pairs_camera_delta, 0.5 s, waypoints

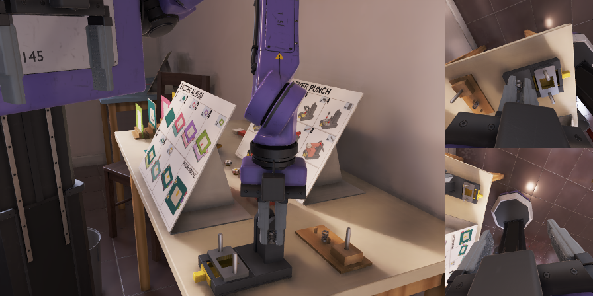R -176 -69 412, 1 95 30, -61 24 -75, 94. L 78 136 594, 2 95 30, -99 -2 13, 13. Base. Camera 1190, -1 -95 -30

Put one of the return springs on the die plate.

R: position x=-1 y=+0 z=+0 | L: position x=-58 y=+15 z=+6 rotation rx=+0.0 ry=+1.7 rz=+0.9 grip=-13 | base forward=+0 left=+0 turn_left=-0.1
